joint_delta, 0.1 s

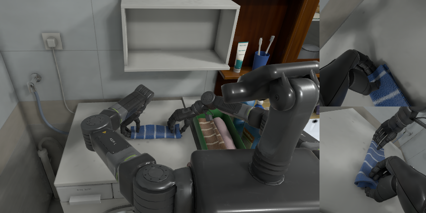R joints 78 4 -87 43 125 -54 -69, 574 92 20, 1 21 -98, 2 98 21, 26, tips 15 26 124, 21 67 125, 4 67 126, -12 65 122, -28 67 109. L joints 79 35 -82 69 61 -98 121, 575 302 22, -1 -25 -97, -3 -97 25, 24, tips 15 -27 124, 21 -67 125, 4 -64 126, -12 -65 122, -28 -66 109. Torso joints 293. Base. Camera -301 249 786, 81 -7 -58, -6 -100 3

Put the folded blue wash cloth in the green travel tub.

R496502505501503500496491t500504500i500495500m500494500r500494500l500495500 L497506508502507508497491t500495500i500504500m500506500r500505500l500505500 B500500500
